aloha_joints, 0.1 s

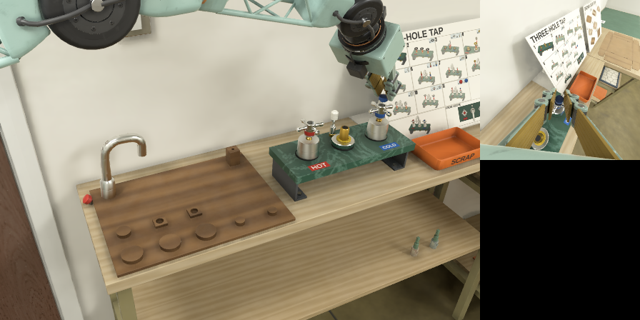R joints -6 76 30 22 35 148, 1335 213 207, 61 28 -74, 41 -91 0, 22. Torso joints 212. Camera 588 -576 720, 35 74 -57, 91 -42 1
[-0.108, 1.327, 0.527, 0.377, 0.614, 2.591, 0.12, 0.212]

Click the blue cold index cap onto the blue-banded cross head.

[-0.108, 1.331, 0.525, 0.377, 0.613, 2.590, 0.06, 0.212]
